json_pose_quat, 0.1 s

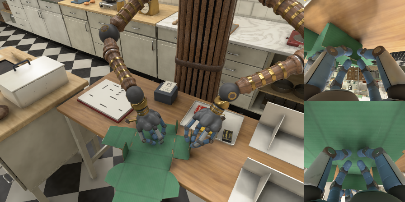R 711 -4 27, 0 37 -93, -83 51 21, 30, tips 0 -25 179, 25 0 179, 0 24 179, -25 0 179. L 701 176 86, 41 -34 -84, -11 90 -42, 30, tips 0 25 179, 24 3 179, 0 -25 179, -25 0 179. Base. Camera 1333 276 863, -69 -33 -65, -41 91 -3
{"right": {"position": [0.711, -0.004, 0.027], "rotation": [0.088, -0.464, 0.865, 0.168], "gripper": 0.030, "thumb": [0.000, -0.025, 0.179], "index": [0.025, 0.000, 0.179], "middle": [0.000, 0.024, 0.179], "ring": [-0.025, 0.000, 0.179]}, "left": {"position": [0.701, 0.176, 0.086], "rotation": [0.196, -0.097, 0.955, -0.199], "gripper": 0.030, "thumb": [0.000, 0.025, 0.179], "index": [0.024, 0.003, 0.179], "middle": [0.000, -0.025, 0.179], "ring": [-0.025, 0.000, 0.179]}, "base": [0.000, 0.000, 0.000]}

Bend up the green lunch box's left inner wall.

{"right": {"position": [0.708, -0.002, 0.018], "rotation": [0.089, -0.464, 0.864, 0.172], "thumb": [0.000, -0.026, 0.179], "index": [0.043, 0.000, 0.186], "middle": [0.000, 0.025, 0.179], "ring": [-0.026, 0.000, 0.179]}, "left": {"position": [0.702, 0.176, 0.085], "thumb": [0.000, 0.024, 0.179], "index": [0.024, -0.001, 0.179], "middle": [0.000, -0.026, 0.179]}}
